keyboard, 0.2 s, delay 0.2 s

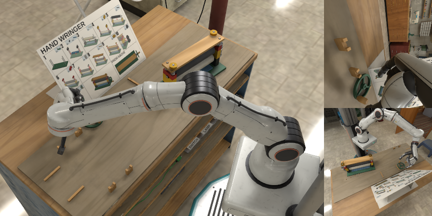R -274 1095 860, 50 70 52, -80 13 59, 63, tips 21 8 177, 22 124 178, 9 62 106, -14 57 94, -30 56 85. Camera 1172, 1 78 63, 100 -1 0

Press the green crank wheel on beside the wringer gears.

> d1 f12 w2 x1
